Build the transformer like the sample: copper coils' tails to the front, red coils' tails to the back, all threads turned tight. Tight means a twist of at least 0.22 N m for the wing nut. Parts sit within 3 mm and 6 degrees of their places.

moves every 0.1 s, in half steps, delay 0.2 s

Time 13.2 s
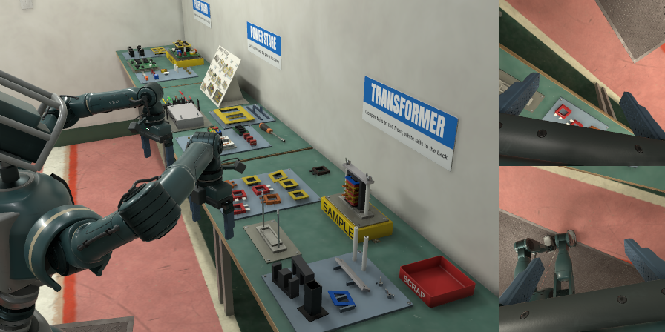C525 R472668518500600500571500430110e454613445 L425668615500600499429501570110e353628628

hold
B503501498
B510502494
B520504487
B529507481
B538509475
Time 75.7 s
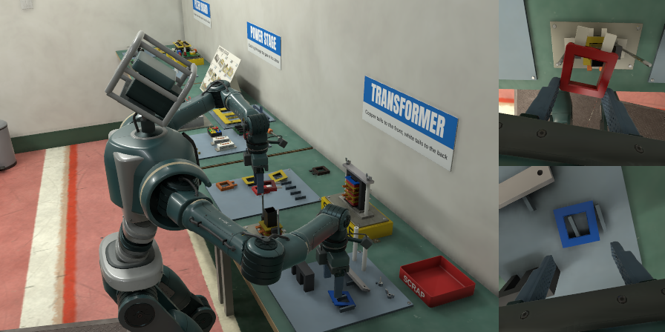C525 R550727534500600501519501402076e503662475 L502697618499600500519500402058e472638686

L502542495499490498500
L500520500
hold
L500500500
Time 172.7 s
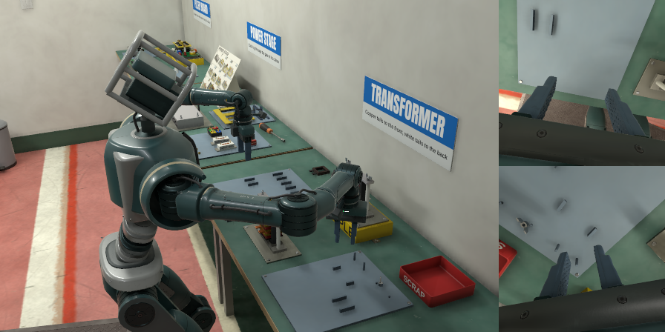C525 R565716567500600501403499523030e524653505 L489698687500600499535500406067e421648717

R573540445499466498500
R565542452499470498500
R546538468500478500500
R525530482500486500500
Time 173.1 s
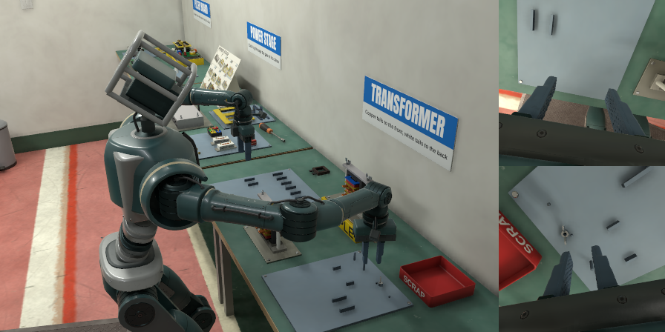C525 R582725554499600501400499497027e524658506 L489698687500600499535500406067e421648717

R512516493501492497500
hold
R500500500
hold
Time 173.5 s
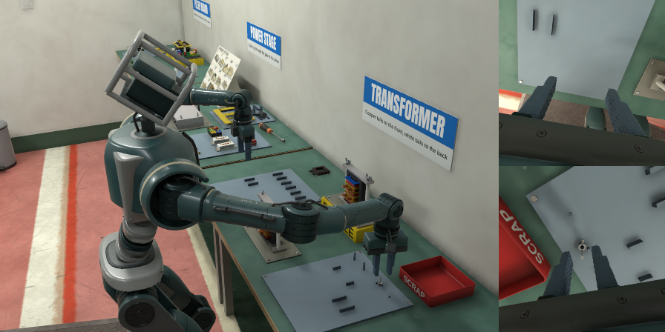C525 R587730550500600502401500487027e525661509 L489698687500600499535500406067e421648717

R500504500
R500514500
R500528500
R500534500
R500534500
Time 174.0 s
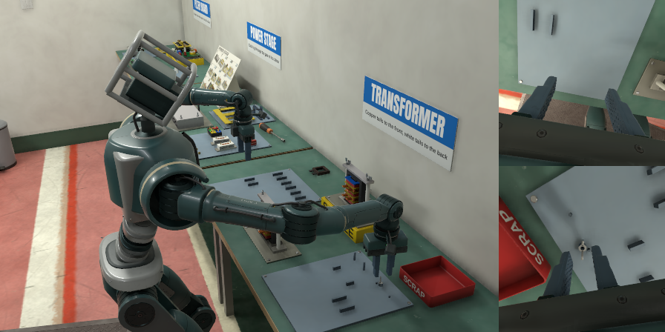C525 R587732550500600501401500488027e525662509 L489698687500600499535500406067e421648717

R500532500
R500526500
R498514501
hold
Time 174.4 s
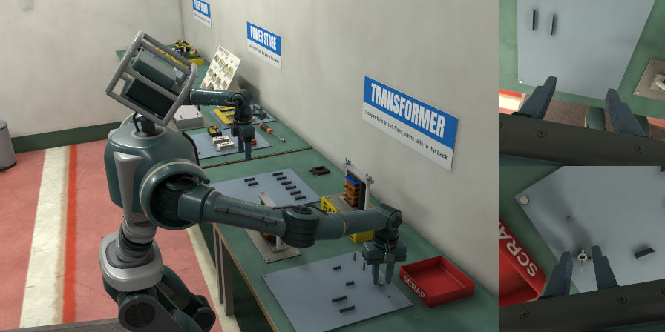C525 R587739550500600502401500488027e525665511 L489698687500600499535500406067e421648717

hold
R502500499500500500473
hold
hold
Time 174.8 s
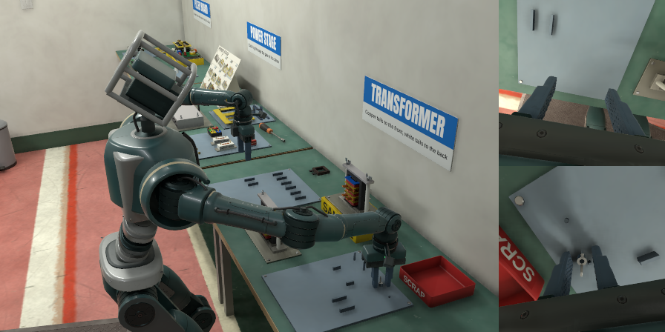C525 R587741550500600501401500488027e525666511 L489698687500600499535500406067e421648717

hold
hold
hold
hold
hold
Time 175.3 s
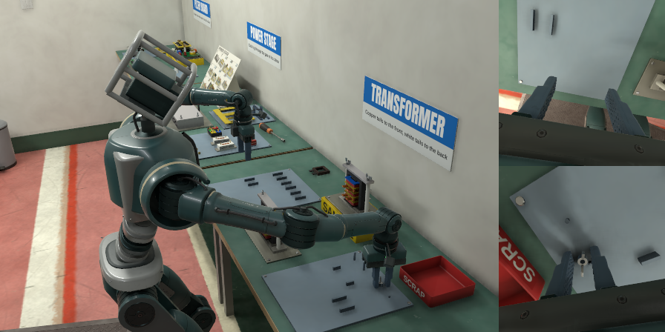C525 R587741550500600501401500488019e525666512 L489698687500600499535500406067e421648717

hold
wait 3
R500478500
R495458504500498500500
R476448522500492500500
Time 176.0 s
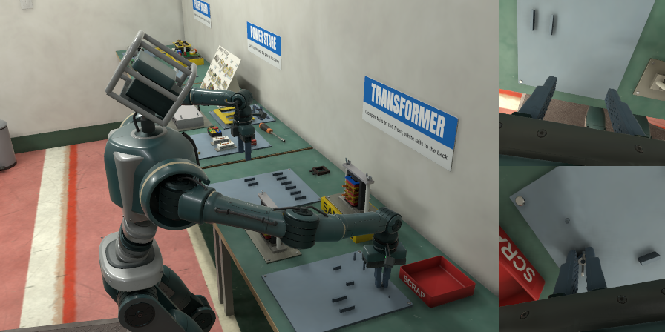C525 R587741550500600501401500488011e525666512 L489698687500600499535500406067e421648717

R454446543500486500500
R439452559498482501500e497468486
R431460567499482503500e498472494
R426466571501482502500e500482500
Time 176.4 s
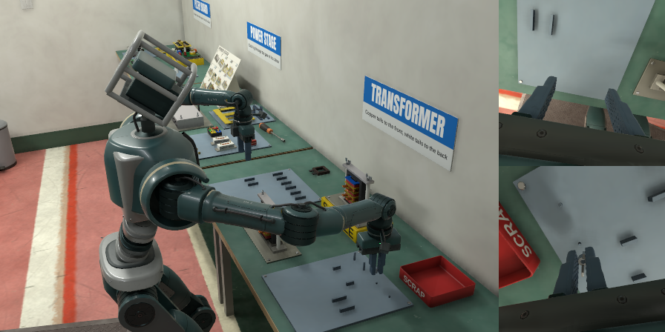C525 R582730555500600501402500482011e524661508 L489698687500600499535500406067e421648717

R426466571501482502500e503484507 L500500500
R424468571501482502500e506484517
R424466571500482500500e507484525
R424466571500482500500e509486531
